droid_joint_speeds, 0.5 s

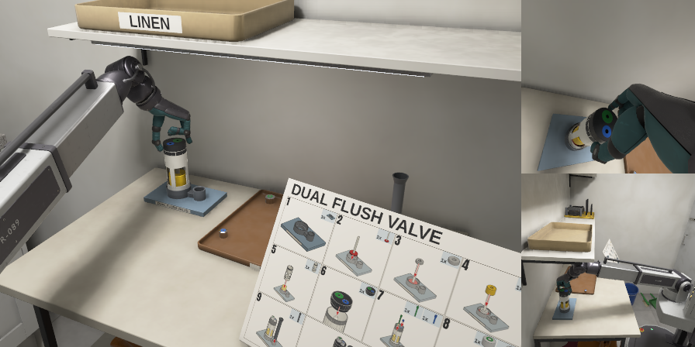R joints -36 103 217 -25 -76 42, 713 397 164, 0 -1 -100, 99 -11 0, 40, tips 15 6 122, 15 88 122, 7 35 84, -9 30 74, -18 31 65. Torso joints 508. Base. Camera 119 -657 661, 57 69 -44, 76 -65 -1

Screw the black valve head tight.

[0.32, -0.01, 0.022, 1.45, 0.06, -2.45, 0.63, 0.000, 0.008, 0.000, 0.000, -0.013, 0.003, 0.001, 0.001, 0.003, 0.001, 0.000, 0.003, -0.001, 0.001, 0.004, 0.000, 0.000, 0.000, 0.000]
